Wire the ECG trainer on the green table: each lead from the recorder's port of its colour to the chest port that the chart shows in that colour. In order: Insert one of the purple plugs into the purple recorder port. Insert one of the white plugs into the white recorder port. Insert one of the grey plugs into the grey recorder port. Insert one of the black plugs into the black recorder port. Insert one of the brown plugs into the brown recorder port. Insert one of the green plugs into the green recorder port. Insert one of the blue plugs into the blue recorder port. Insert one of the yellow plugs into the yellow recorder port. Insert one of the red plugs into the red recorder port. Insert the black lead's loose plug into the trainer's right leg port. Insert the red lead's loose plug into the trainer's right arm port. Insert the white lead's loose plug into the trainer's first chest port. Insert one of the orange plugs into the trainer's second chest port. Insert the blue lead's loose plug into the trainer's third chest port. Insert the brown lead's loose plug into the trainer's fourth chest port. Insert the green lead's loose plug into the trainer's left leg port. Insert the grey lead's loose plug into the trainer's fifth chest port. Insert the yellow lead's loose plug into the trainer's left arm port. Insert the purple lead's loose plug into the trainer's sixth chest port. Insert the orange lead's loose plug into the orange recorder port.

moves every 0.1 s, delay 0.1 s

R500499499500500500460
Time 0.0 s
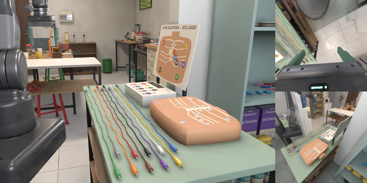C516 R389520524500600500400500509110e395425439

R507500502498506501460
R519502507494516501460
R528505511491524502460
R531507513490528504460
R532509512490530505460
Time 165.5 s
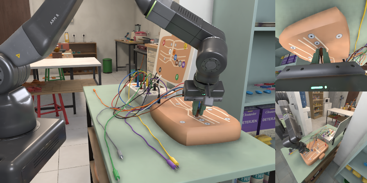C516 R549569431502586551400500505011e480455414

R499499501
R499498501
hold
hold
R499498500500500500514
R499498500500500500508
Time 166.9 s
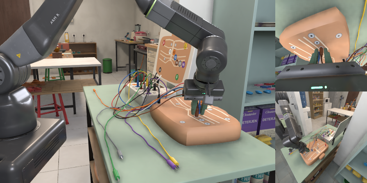C516 R549568431502586551400500505019e479454414

R496475486499500500500
R492469480491500500500
R488469479482499501500
R481473480474498502500
R473480479468498502496
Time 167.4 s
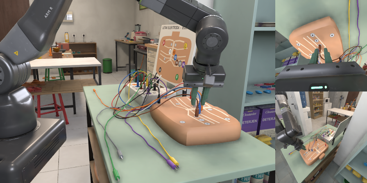C516 R546556423502592539400500505019e470446414

R466488478465498501500
R462495477465497501500
R458500476465496501500
R455503474465496500500
R451505472466494499500
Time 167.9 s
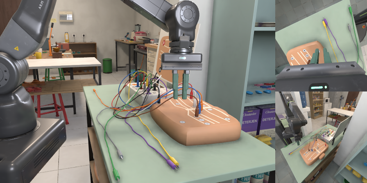C516 R527551410500597478400500500015e455436424

R447507469466493499500
R445510467469492498500
R446514466473491497500
R450521466477490497500
R457528468482489497500
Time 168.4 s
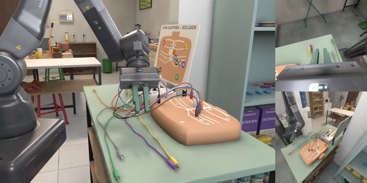C516 R499556393510568427401500487015e452435430

R469533474488490498500
R480534481493492498500
R489531487496495498500
R495526491499497499500
R498515496
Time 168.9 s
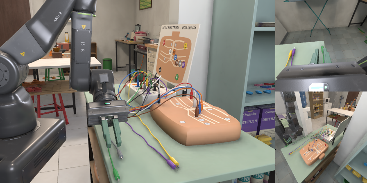C516 R484573380525550417404500471015e477453427

R499505499
hold
hold
R502502491
R505504481
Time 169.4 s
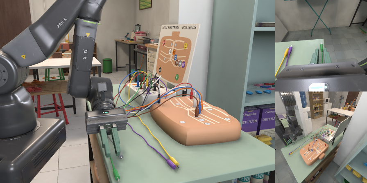C516 R484577378526550418405500470015e482458425

R505506480
R503507486
R502508491
R501509494
R500508497
